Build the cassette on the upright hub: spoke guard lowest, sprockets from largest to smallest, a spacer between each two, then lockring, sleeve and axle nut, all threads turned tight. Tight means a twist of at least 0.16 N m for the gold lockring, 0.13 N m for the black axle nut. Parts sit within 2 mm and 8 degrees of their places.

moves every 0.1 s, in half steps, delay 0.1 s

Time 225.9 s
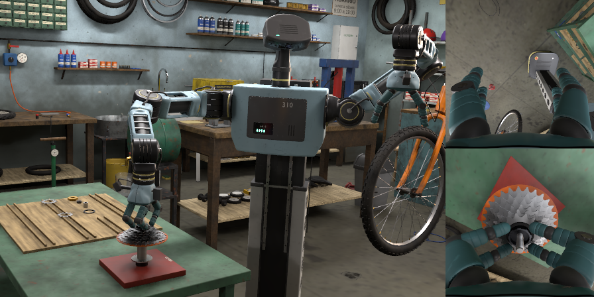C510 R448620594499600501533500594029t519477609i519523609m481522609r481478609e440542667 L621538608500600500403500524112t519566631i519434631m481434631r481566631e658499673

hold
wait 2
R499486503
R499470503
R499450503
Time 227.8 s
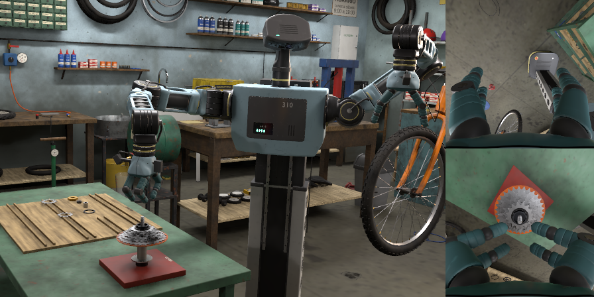C510 R448600594499600501533500594030t519477609i519523609m481523609r481477609e438535669 L621538608500600500403500524112t519566631i519434631m481434631r481566631e658499674

B483473528
B476461540
B472454546
B471453548
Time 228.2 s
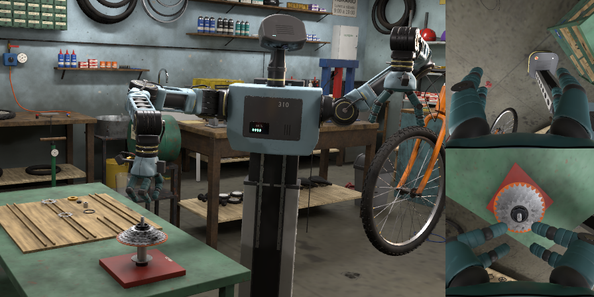C510 R449600596498600500523500597030t519477609i519523609m481523609r481477609e431535670 L620538628500600500401500514112t519566631i519434631m481434631r481566631e650499697

B473457544
R504502495500500500500 B479466535
B487479522
hold
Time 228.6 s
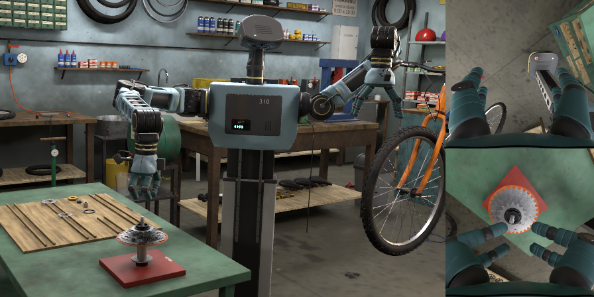C510 R449600599499600500513500599030t519477609i519523609m481523609r481477609e425535669 L616537647500600500400500504112t519566631i519434631m481434631r481566631e639499718

hold
hold
hold
hold
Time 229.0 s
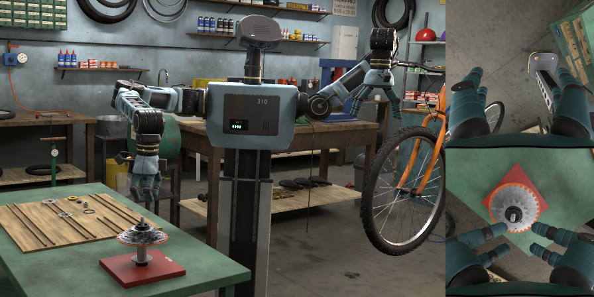C510 R451601597498600500513500599030t519477609i519523609m481523609r481477609e424535669 L617538646500600500400500503112t519566631i519434631m481434631r481566631e639499719

hold
hold
hold
hold
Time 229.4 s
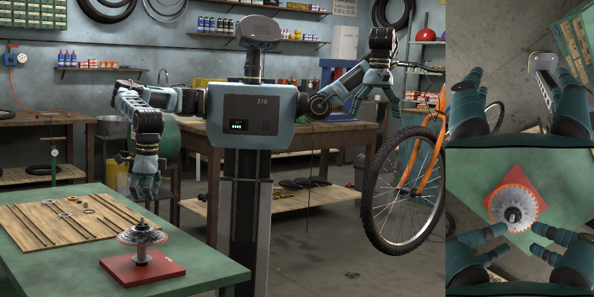C510 R450600598499600500513500599030t519477609i519523609m481523609r481477609e424535669 L616538647500600500400500503112t519566631i519434631m481434631r481566631e639499719

hold
hold
hold
hold
